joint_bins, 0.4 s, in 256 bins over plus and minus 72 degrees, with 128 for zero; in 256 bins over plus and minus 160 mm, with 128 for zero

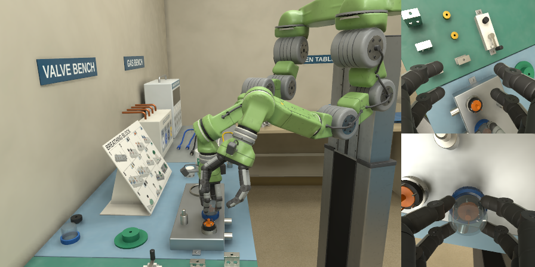R joints -36 32 48 1 29 -96 158, 530 133 932, 0 0 -100, -4 -100 0, 29, tips 19 -22 146, 18 23 145, -18 22 145, -18 -23 145. L joints 15 -31 85 59 31 -100 159, 554 325 1059, 47 13 -87, 72 -62 30, 61, tips 18 39 147, 18 -38 147, -18 -38 147, -18 38 147. Torso joints 822. Base. Camera 749 1019 1407, -21 -95 -25, -97 22 -3

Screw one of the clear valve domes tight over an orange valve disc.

128 128 128 128 128 128 129 68 128 118 131 128 143 133 128 142 132 128 113 133 128 128 128 128 128 128 128 125 128 128 128 128 128 128 128 128 128 128 128 128 128 128 128 128
